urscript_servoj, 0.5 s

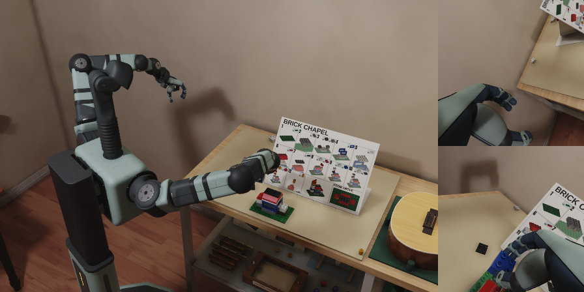R joints 125 47 42 93 24 -23 -54, 562 -207 155, -14 27 -95, 88 47 0, 26, tips 13 19 104, 19 57 105, 5 57 105, -8 34 48. L joints 168 33 21 106 38 -24 -31, 513 271 332, 0 0 -100, -100 8 0, 45, tips 13 -10 104, 20 -68 105, 5 -68 105, -8 -34 56. Torso joints 698. Base. Camera -476 -1221 1335, 52 63 -58, 76 -64 -2
servoj([2.1805, 0.8225, 0.7284, 1.6201, 0.4120, -0.3954, -0.9496]) # right
rq_move(174) # right
set_thumb([0.013, 0.019, 0.104]) # right
set_index([0.019, 0.057, 0.105]) # right
set_middle([0.005, 0.057, 0.105]) # right
set_ring([-0.008, 0.034, 0.048]) # right
servoj([2.9408, 0.5708, 0.3595, 1.8448, 0.6602, -0.4119, -0.5438]) # left
rq_move(113) # left
set_thumb([0.013, -0.010, 0.104]) # left
set_index([0.020, -0.068, 0.105]) # left
set_middle([0.005, -0.068, 0.105]) # left
set_ring([-0.008, -0.034, 0.056]) # left
set_torso([0.698])
set_base([0.000, 0.000, 0.0000])

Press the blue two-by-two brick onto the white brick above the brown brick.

servoj([2.1379, 0.8872, 0.6293, 1.3535, 0.3738, -0.5509, -1.0377]) # right
rq_move(221) # right
set_thumb([0.016, 0.049, 0.093]) # right
set_index([0.018, 0.041, 0.100]) # right
set_middle([0.005, 0.042, 0.099]) # right
set_ring([-0.008, 0.035, 0.047]) # right
servoj([2.9400, 0.5702, 0.3595, 1.8440, 0.6601, -0.4118, -0.5439]) # left
set_index([0.020, -0.069, 0.105]) # left
set_ring([-0.008, -0.034, 0.055]) # left
set_base([0.000, 0.000, 0.0001])
